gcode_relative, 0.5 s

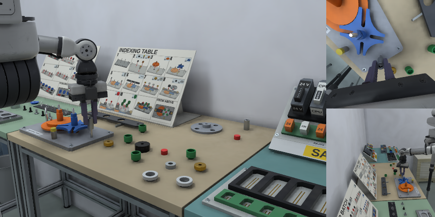R 585 208 70, 0 0 -100, 93 -37 0, 18. Base. Camera -25 -594 368, 75 61 -26, 63 -78 -2

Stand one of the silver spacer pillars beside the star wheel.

G91 G1 X-0.1 Y-0.3 Z-24.3 A-0.1 B0.1 C0.0 S28.6
